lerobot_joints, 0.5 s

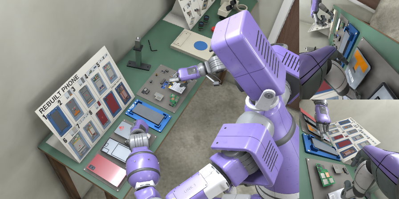R joints 38 65 -30 132 35 -31 14, 468 -151 65, 47 18 -87, 59 66 46, 25, tips 16 19 107, 16 75 107, 6 43 74, -10 40 66. L joints 78 62 -69 115 69 -33 -52, 511 150 14, 59 0 -81, -2 100 -1, 56, tips 15 1 124, 15 -95 126, 6 -44 74, -10 -40 66. Torso joints 408. Base. Camera 87 708 1159, 32 -52 -79, -85 -53 0
{"right_j1.pos": 38.0, "right_j2.pos": 65.2, "right_j3.pos": -30.0, "right_j4.pos": 132.0, "right_j5.pos": 35.2, "right_j6.pos": -30.7, "right_j7.pos": 13.8, "right_grip.pos": 26, "right_thumb_x.pos": 16.1, "right_thumb_y.pos": 19.1, "right_thumb_z.pos": 106.6, "right_index_x.pos": 16.3, "right_index_y.pos": 75.4, "right_index_z.pos": 107.1, "right_middle_x.pos": 6.3, "right_middle_y.pos": 43.1, "right_middle_z.pos": 74.4, "right_ring_x.pos": -10.0, "right_ring_y.pos": 40.5, "right_ring_z.pos": 66.2, "left_j1.pos": 77.5, "left_j2.pos": 62.5, "left_j3.pos": -69.3, "left_j4.pos": 114.8, "left_j5.pos": 68.8, "left_j6.pos": -32.8, "left_j7.pos": -51.8, "left_grip.pos": 58, "left_thumb_x.pos": 15.2, "left_thumb_y.pos": 1.5, "left_thumb_z.pos": 124.5, "left_index_x.pos": 15.3, "left_index_y.pos": -95.0, "left_index_z.pos": 125.6, "left_middle_x.pos": 6.3, "left_middle_y.pos": -43.8, "left_middle_z.pos": 74.1, "left_ring_x.pos": -10.0, "left_ring_y.pos": -39.8, "left_ring_z.pos": 65.8, "t1.pos": 407.8, "forward.pos": 0.0, "left.pos": 0.0, "turn_left.pos": 0.0}

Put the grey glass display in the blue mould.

{"right_j1.pos": 38.0, "right_j2.pos": 65.2, "right_j3.pos": -30.1, "right_j4.pos": 132.0, "right_j5.pos": 35.2, "right_j6.pos": -30.7, "right_j7.pos": 13.8, "right_grip.pos": 26, "right_thumb_x.pos": 16.0, "right_thumb_y.pos": 19.2, "right_thumb_z.pos": 106.6, "right_index_x.pos": 16.1, "right_index_y.pos": 75.5, "right_index_z.pos": 107.0, "right_middle_x.pos": 6.4, "right_middle_y.pos": 43.0, "right_middle_z.pos": 74.3, "right_ring_x.pos": -9.9, "right_ring_y.pos": 40.4, "right_ring_z.pos": 65.6, "left_j1.pos": 77.5, "left_j2.pos": 62.5, "left_j3.pos": -69.2, "left_j4.pos": 114.8, "left_j5.pos": 68.8, "left_j6.pos": -32.8, "left_j7.pos": -51.8, "left_grip.pos": 34, "left_thumb_x.pos": 15.7, "left_thumb_y.pos": -7.9, "left_thumb_z.pos": 124.4, "left_index_x.pos": 15.4, "left_index_y.pos": -86.3, "left_index_z.pos": 125.6, "left_middle_x.pos": 6.3, "left_middle_y.pos": -43.8, "left_middle_z.pos": 71.1, "left_ring_x.pos": -10.0, "left_ring_y.pos": -39.8, "left_ring_z.pos": 62.8, "t1.pos": 407.8, "forward.pos": 0.0, "left.pos": -0.1, "turn_left.pos": 0.0}
